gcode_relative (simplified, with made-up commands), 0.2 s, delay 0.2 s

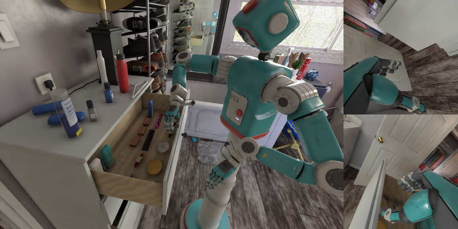R 304 -68 251, 3 45 -89, 79 54 30, 42, tips 10 4 82, 14 56 82, 3 57 83, -8 57 80, -19 59 72. L 229 146 160, 0 0 -100, -100 0 0, 63, tips 10 8 81, 14 -69 82, 3 -70 83, -8 -70 80, -19 -69 68. Camera 528 393 649, -34 -76 -55, -92 38 5

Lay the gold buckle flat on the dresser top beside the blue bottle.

T1 G91 G1 X8.2 Y-6.7 Z-3.6 A0.0 B6.1 C-5.8 S42.5
